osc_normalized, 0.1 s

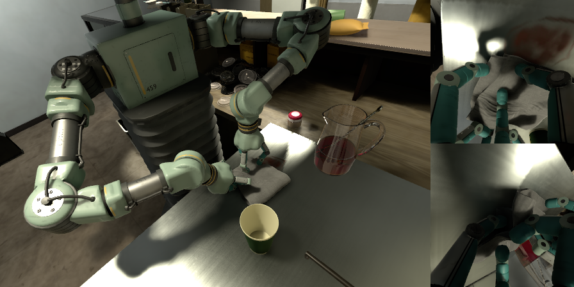R 409 28 931, -3 59 -80, -8 80 59, 10, tips 0 -1 147, 16 10 108, -17 10 108. L 379 116 936, 4 -4 -100, 56 83 -1, 43, tips 0 29 147, 25 -15 146, -26 -15 147. Camera 769 -218 1519, -65 35 -68, 59 79 -15

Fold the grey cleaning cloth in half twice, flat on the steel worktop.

[0.021, -0.003, 0.001, 0.032, -0.002, 0.000, 0.86, 0.000, 0.007, 0.000, 0.000, 0.000, 0.000, 0.000, 0.000, 0.000, -0.001, -0.004, 0.001, 0.000, 0.000, 0.000, 0.32, 0.000, 0.000, 0.000, 0.000, 0.000, 0.000, 0.000, 0.000, 0.000]
